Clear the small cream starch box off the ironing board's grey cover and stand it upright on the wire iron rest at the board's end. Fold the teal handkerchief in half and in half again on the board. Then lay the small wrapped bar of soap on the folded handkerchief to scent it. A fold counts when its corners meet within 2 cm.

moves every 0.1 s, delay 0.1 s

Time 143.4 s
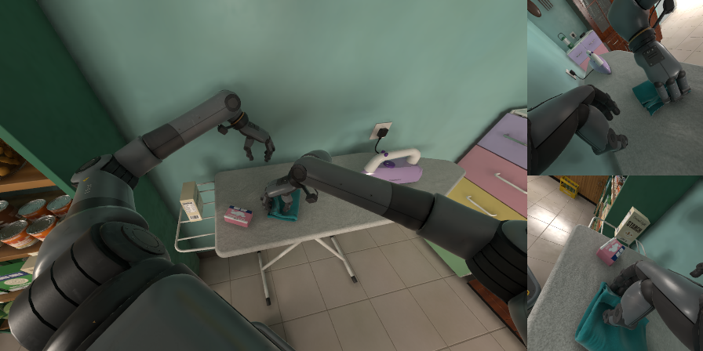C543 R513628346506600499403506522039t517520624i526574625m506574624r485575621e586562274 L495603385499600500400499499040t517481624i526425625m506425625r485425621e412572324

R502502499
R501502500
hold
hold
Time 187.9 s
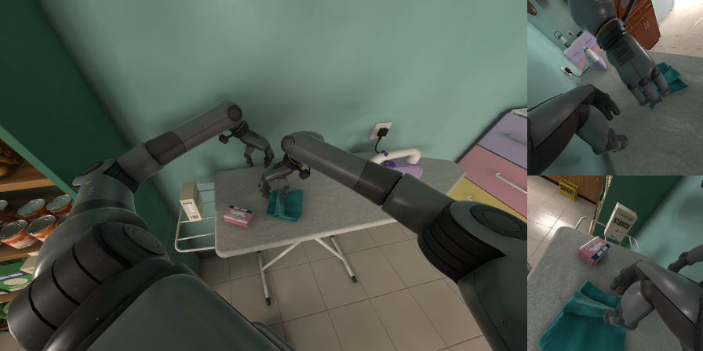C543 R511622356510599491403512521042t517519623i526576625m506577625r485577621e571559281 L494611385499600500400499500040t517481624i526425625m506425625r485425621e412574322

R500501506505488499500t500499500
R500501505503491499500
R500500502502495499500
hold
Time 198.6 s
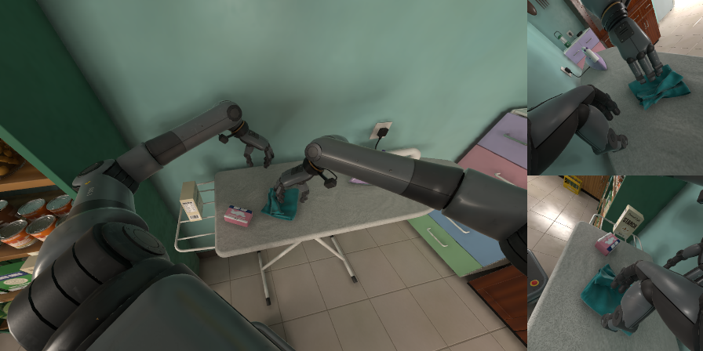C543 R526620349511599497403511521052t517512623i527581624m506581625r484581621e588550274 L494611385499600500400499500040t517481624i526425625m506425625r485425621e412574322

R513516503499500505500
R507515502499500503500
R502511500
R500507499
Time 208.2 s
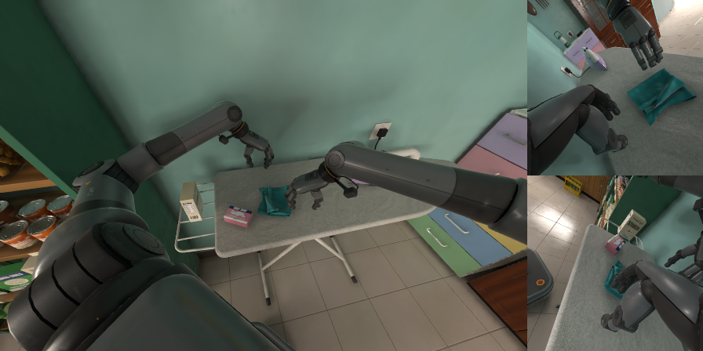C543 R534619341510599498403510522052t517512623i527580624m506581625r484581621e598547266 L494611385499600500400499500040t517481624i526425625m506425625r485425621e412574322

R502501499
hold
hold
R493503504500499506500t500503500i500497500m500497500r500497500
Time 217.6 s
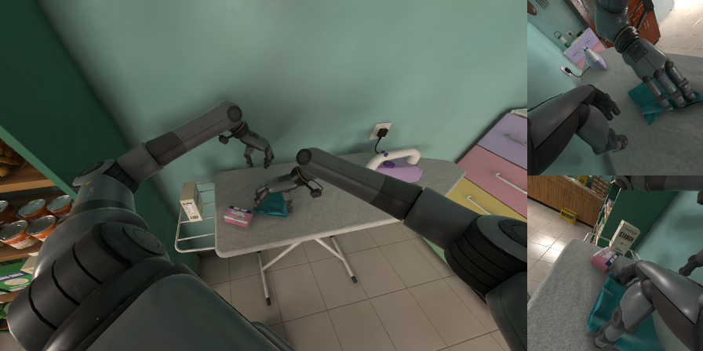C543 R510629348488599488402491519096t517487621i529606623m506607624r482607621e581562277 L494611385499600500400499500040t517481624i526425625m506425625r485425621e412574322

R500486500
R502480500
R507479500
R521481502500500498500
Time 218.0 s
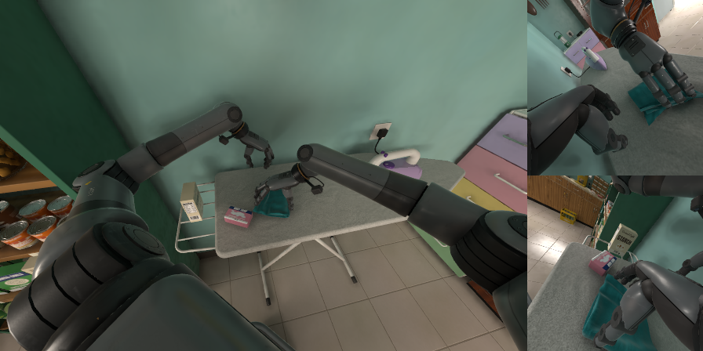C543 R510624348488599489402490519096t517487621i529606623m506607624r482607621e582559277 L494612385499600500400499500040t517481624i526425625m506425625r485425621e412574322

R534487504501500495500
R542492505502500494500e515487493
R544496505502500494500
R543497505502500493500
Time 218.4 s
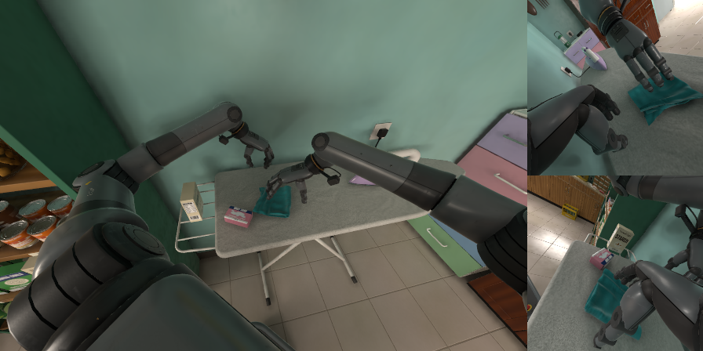C543 R523617349494599490402496519096t517487621i529606623m506607624r482607621e587554274 L494611385499600500400499500040t517481624i526425625m506425625r485425621e412574322

R540497506502500493500
R531499504502500495500
R522499502501500497500
R510500501500500498500
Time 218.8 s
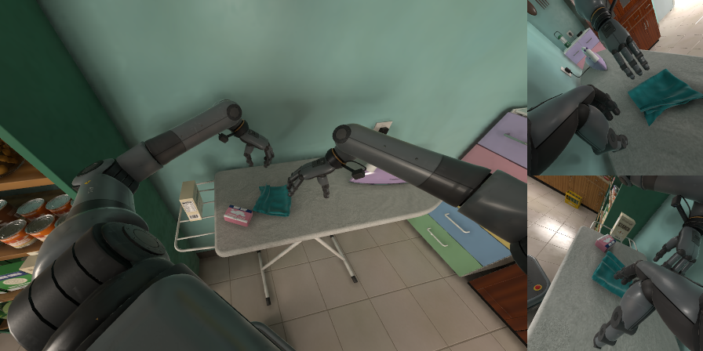C543 R539616351502600493402503519096t517487621i529606623m506607624r482607621e592551272 L494610385499600500400499500040t517481624i526425625m506425625r485425621e412574323

hold
hold
hold
hold
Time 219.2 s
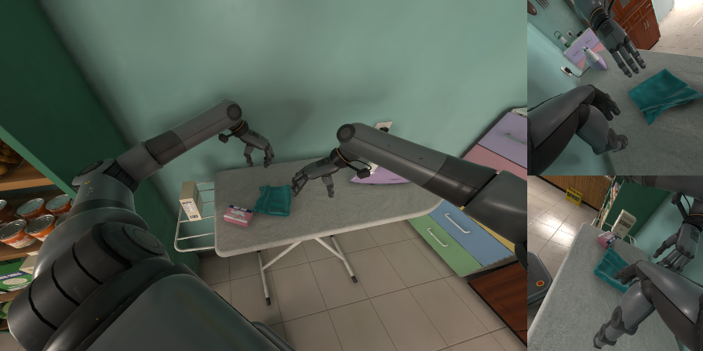C543 R543616352504600494402505519096t517487621i529606623m506607624r482607621e592551271 L494610385499600500400499500040t517481624i526425625m506425625r485425621e412574322

hold
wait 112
R498500501t500503501i500498501m500499500r500499500
R486501509501499502500t500514502i499490501m500493500r501493500
R474502517501498503500t500519502i499485501m500488500r501488500
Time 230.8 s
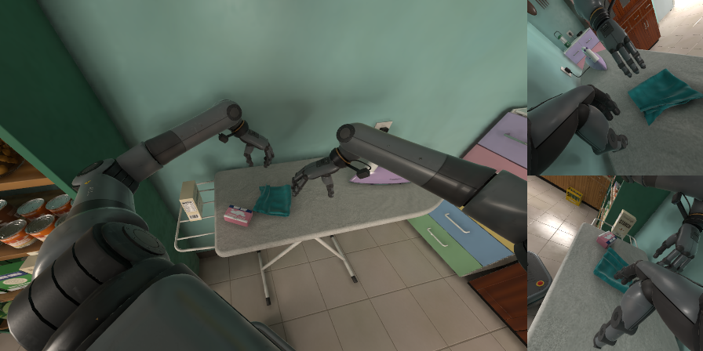C543 R542616352504600494402505519096t517487622i529606624m506607624r482607621e592551272 L494610385499600500400499500040t517481624i526425625m506425625r485425621e412574323

R472504515499498503500t500516501m500487500r501488500
R477504509498499502500t500513500i499490500m500487500r501488500
R482503505499500502500t500513500i499488500m500488500r501488500
R483503503499500503500t500507500i499488500m500488500r501488500
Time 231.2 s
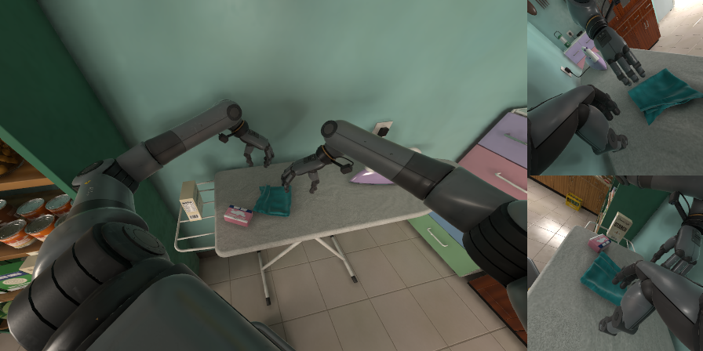C543 R532617357500600492401502517068t517507624i527590625m506592624r483593621e581555277 L494610385499600500400499500040t517481624i526425625m506425625r485425621e412574322

R485504503499500503500t500506500i500496500m500489500r501489500
R486505504498500502500i500496500m500495500r500495500
R488506504498500502500t500499500i500499500m500501500r500496500e483501505
R489506503498500502500t500505500i500494500m500499500e484502504
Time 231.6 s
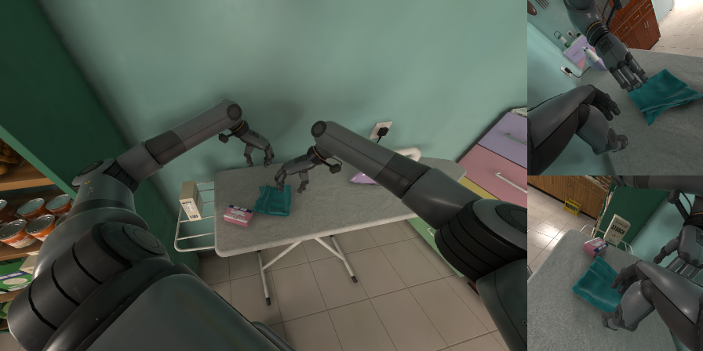C543 R525619359497599490401498517047t517516624i527580625m506579624r485579621e574557280 L494610385499600500400499500040t517481624i526425625m506425625r485425621e412574323

R491506502498500502500t500501500i500498500m500498500
R493507501498500502500t500505500i500497500
R494507501499500502500t500499500i500501500m500498500
R495508501500500502500m500499500
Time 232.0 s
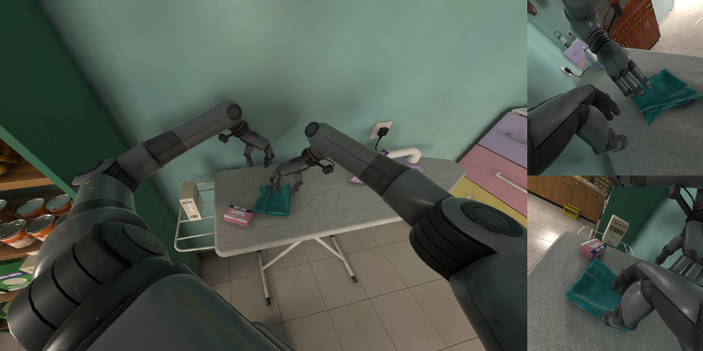C543 R521622360493599487402496517043t517518624i526576625m506578624r485578621e567559282 L494610385499600500400499500040t517481624i526425625m506425625r485425621e412574323

R495507501
R496506501
R497506500501500501500
R497507500501500502500
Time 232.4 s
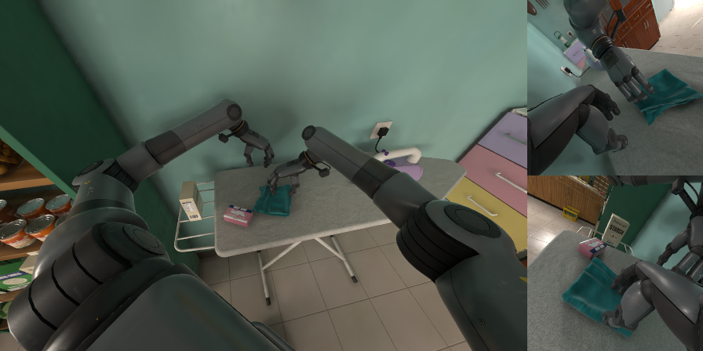C543 R519624361492599487402494517044t517517624i526577625m506577624r485577621e564561282 L494610385499600500400499500040t517481624i526425625m506425625r485425621e412574322

R497506501500500502500
R497505501500500502500
R497504500501500502500
R498503500501500502500
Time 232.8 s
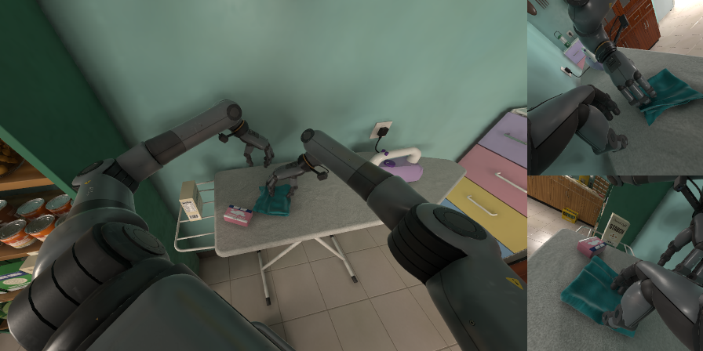C543 R517627361489599487402491517044t517517624i526577625m506577624r485577621e562563282 L494610385499600500400499500040t517481624i526425625m506425625r485425621e412574322

hold
hold
R499503500t499501500
hold
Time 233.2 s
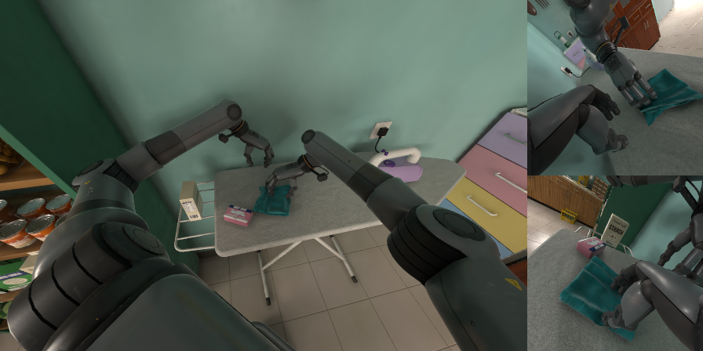C543 R517627361487599488402489517045t518516624i526577625m506577624r485577621e562564282 L494610385499600500400499500040t517481624i526425625m506425625r485425621e412574323

R500503500t499498500i500503500m500503500r500503500
R501503500500500501500t499491500i501509500m500508500r499508500
R502502499500500502500t499483500i501514500m500514500r499513500
R504502499t499475499i502516500m500516500r499516500
R506503500500500500500t499472497i502517500m500517500r499514500
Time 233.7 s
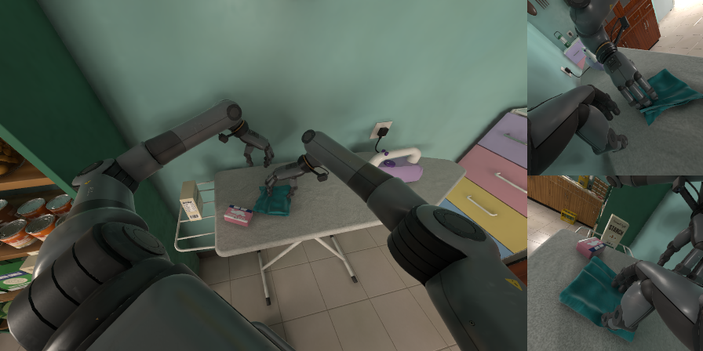C543 R517627361487598488402489517056t517512624i527585625m506585625r484585621e563564282 L494610385499600500400499500040t517481624i526425625m506425625r485425621e412574323

R506504500t499467491m500517500r499516500
R506504499t500475491i501508499r499512500
R506503499500500500500i500504499
R504501499t500499499 L500500500
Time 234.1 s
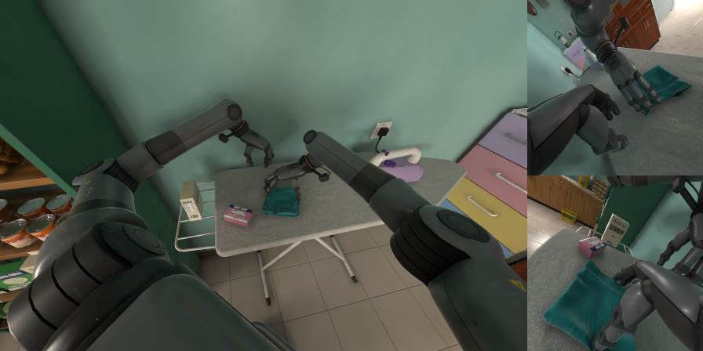C543 R518628361487598488402489517096t517479618i529603625m506606625r482605621e564564282 L495610385499600500400499500040t517481624i526425625m506425625r485425621e412574323

R503499499500500499500t500509504i500502499
R503499499t500510505
R503500499t500508504 L500500500
R503500499
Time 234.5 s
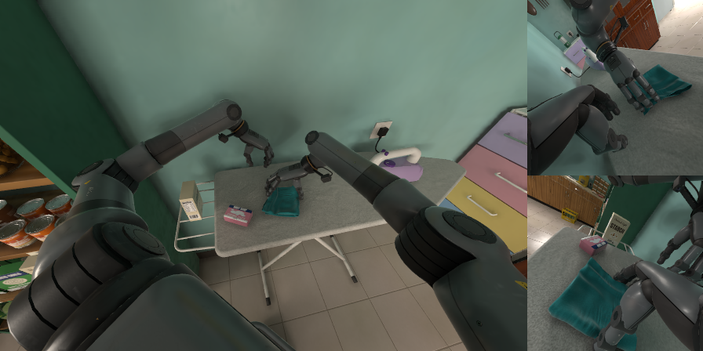C543 R520628361488599488402490517096t517482620i529603624m506607625r482607621e565564281 L494610385499600500400499500040t517481624i526425625m506425625r485425621e412574323

R504500500t500503501 L501500500
R503500500499500499500
R502500499
R503500499
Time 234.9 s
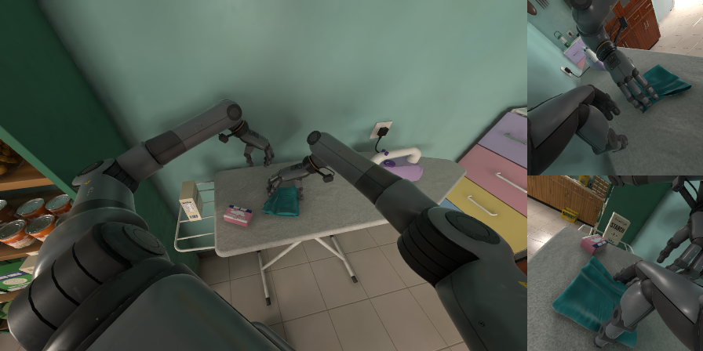C543 R521628361489599488402491517096t517487622i529602625m506607625r482607621e565564281 L494610385499600500400499500040t517481624i526425625m506425625r485425621e412574323

R504500499
R504500499
R503500499
R503500499500500499500
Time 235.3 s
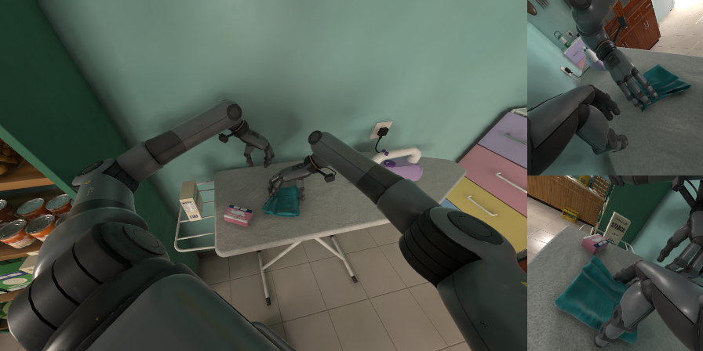C543 R523628360489599487402491517096t517487622i529602625m506607625r482607621e566564281 L494610385499600500400499500040t517481624i526425625m506425625r485425621e412574323

hold
R502500500
R502500500
hold
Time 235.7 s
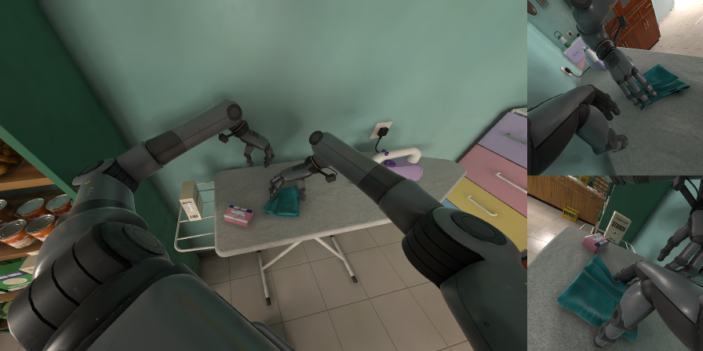C543 R524628360490599487402492517096t517488622i529602625m506607625r482607621e567564281 L494610385499600500400499500040t517481624i526425625m506425625r485425621e412574323

hold
hold
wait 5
R500492500
R501485499e507490501
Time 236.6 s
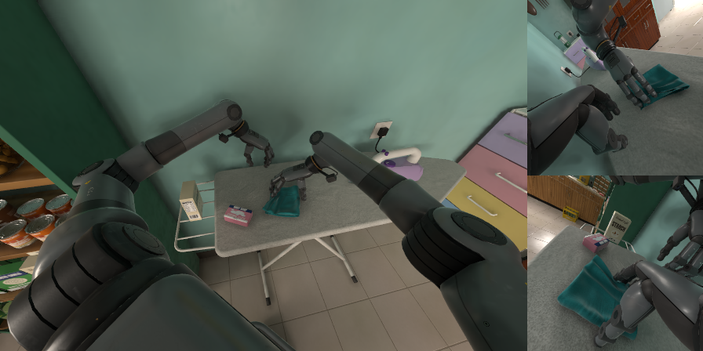C543 R524628360490599487402492517096t517488622i529602625m506607625r482607621e567564281 L494610385499600500400499500040t517481624i526425625m506425625r485425621e412574323

R504479498e513486498
R509477497501500499500
R523482493501500497500
R538489489502500494500
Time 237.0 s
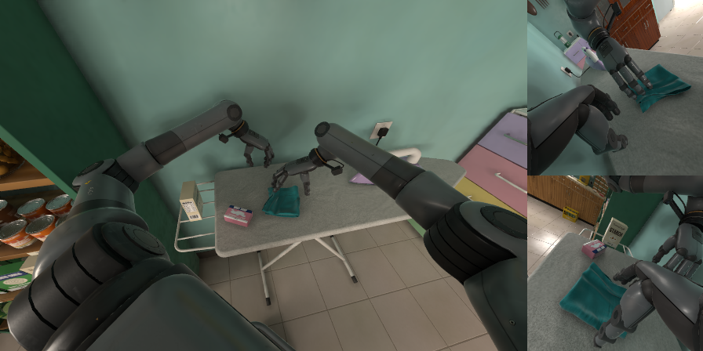C543 R527619359491599488402493517096t517488622i529602625m506607625r482607621e573559280 L494610385499600500400499500040t517481624i526425625m506425625r485425621e412574322

R544495487502500494500e535489486
R543497488502500494500
R533498490502500495500
R522499493
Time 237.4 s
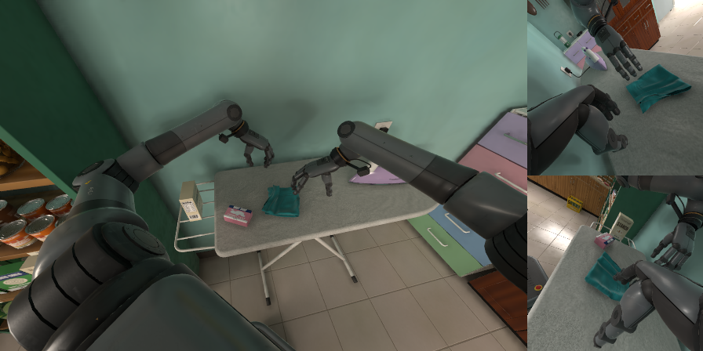C543 R545617354500600492401502517096t517487622i529603625m506607625r482607621e587554274 L494610385499600500400499500040t517481624i526425625m506425625r485425621e412574323

R511500497500500498500
hold
R499500500500499500500
hold
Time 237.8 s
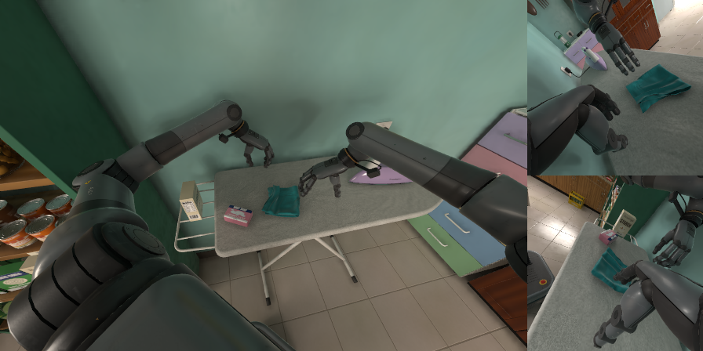C543 R549617353503600492402504517096t517487622i529603625m506607625r482607621e592554271 L494610385499600500400499500040t517481624i526425625m506425625r485425621e412574322

hold
hold
hold
hold
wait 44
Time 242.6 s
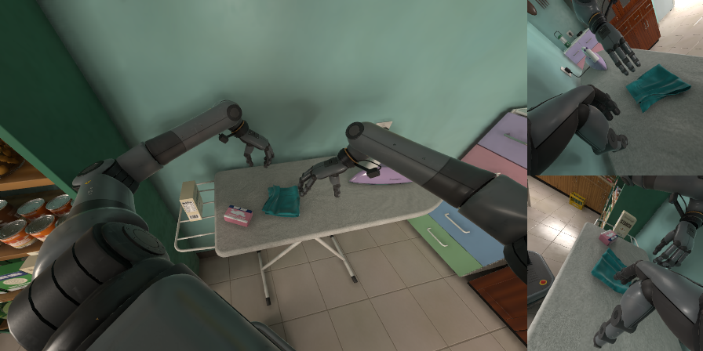C543 R549617353502600492401503516096t517488622i529604624m506607625r482607621e591554272 L494610385499600500400499500040t517481624i526425625m506425625r485425621e412574322

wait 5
R498500500t500508502i500498501m500497500r500497500
R496501500t500514502i499492501m500492500r501492500
R494502500t500517501i499489500m500488500r501489500
R494503500t500512500i499489500m500488500r501489500
R494503499500500501500t500510500i499490500m500488500r501489500
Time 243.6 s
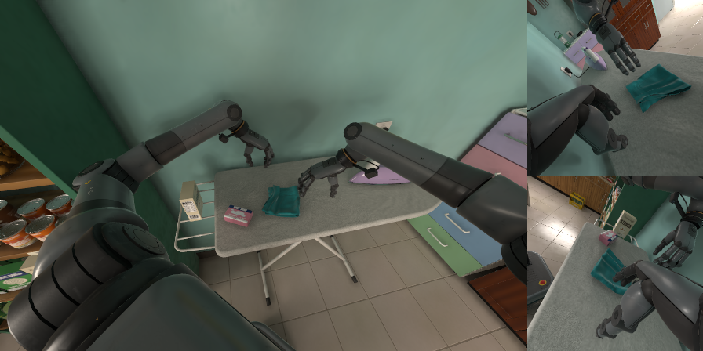C543 R547617353502600492401503516081t517500624i528596625m506600625r483599621e591554272 L494610385499600500400499500040t517481624i526425625m506425625r485425621e412574323

R493504499t500512500i499488500m500488500r501489500
R492504499500499501500t500515500i499489500m500488500r501489500
R492504499t500512500i499490500m500488500r501489500
R492505500500500501500t500509500i499488500m500488500r501488500
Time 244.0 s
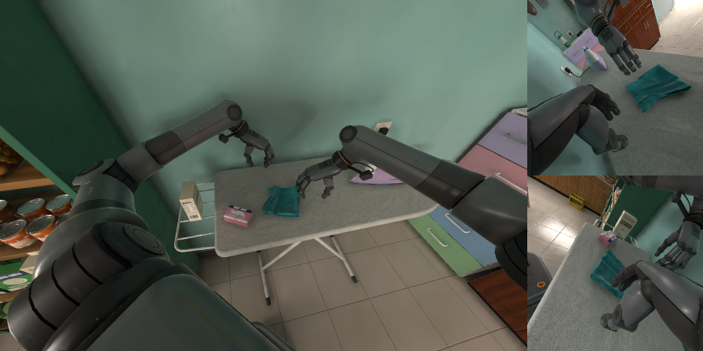C543 R544619353501600492401502516052t517515624i527582625m506584625r484585621e590555272 L494610385499600500400499500040t517481624i526425625m506425625r485425621e412574323

R492505500500500501500t500501500i499490500m500488500r501488500
R492505499500500502500t500502500m500495500r500495500
R492505499t500499500i500498500m500500499r500495500e498501501
R491506499500500502500t500506499i500496499m500499500e497501502
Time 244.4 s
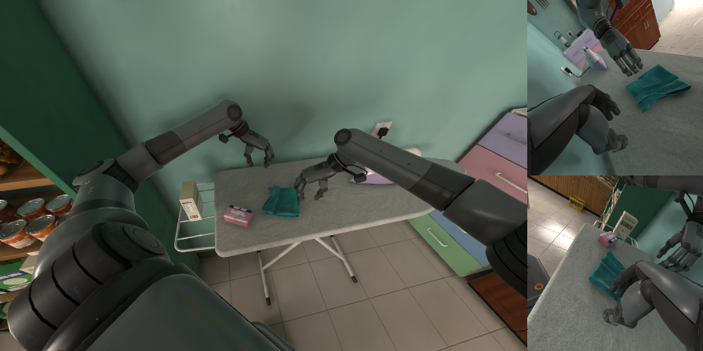C543 R541621353499600492401500516032t517522624i526570625m506571625r485572621e589557273 L494610385499600500400499500040t517481624i526425625m506425625r485425621e412574322

R491505499500499502500t500502500i500499500m500498500
R492505499500499502500t500504499i500497499m500499500
R493505499t500499500i500501500m500499500
R493505499501500502500m500499500
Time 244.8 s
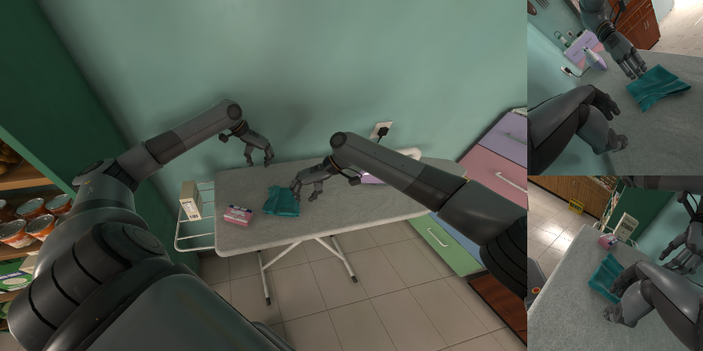C543 R537623352497600492401498515027t517525623i525568625m506570624r485569621e588558274 L494610385499600500400499500040t517481624i526425625m506425625r485425621e412574323

R493505499501500503500
R494505500
R495505500500500502500i500501500
R496504500500499503500
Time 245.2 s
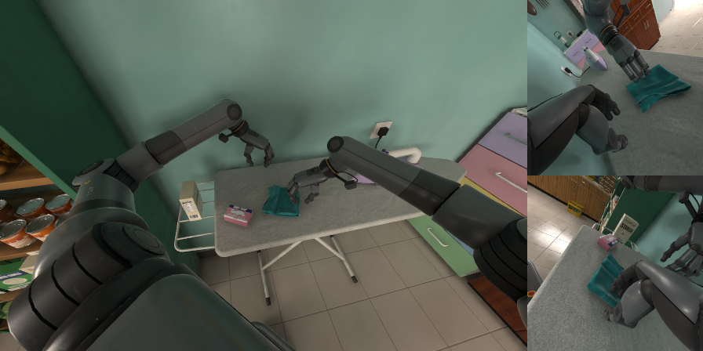C543 R534626352494600493401495515028t517524623i525568624m506569624r485569621e587560274 L494610385499600500400499500040t517481624i526425625m506425625r485425621e412574323

R497504500500499503500
R497504500500500502500
R497503500500500502500
R497502500500500503500
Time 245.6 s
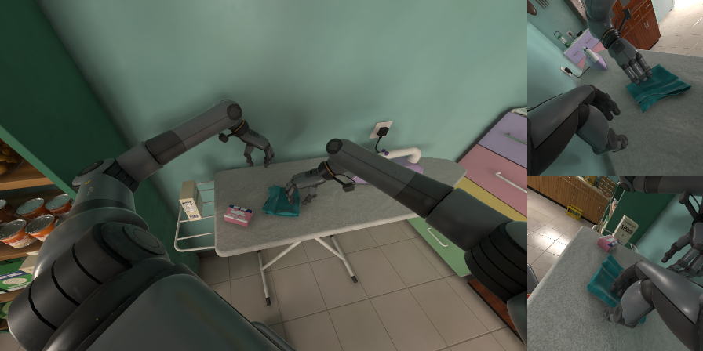C543 R532628352490599493401491514028t517524623i526569624m506569624r485569621e586562274 L494610385499600500400499500040t517481624i526425625m506425625r485425621e412574323

R498502500500500503500
R498501500
R499502500500499501500t499501500
hold
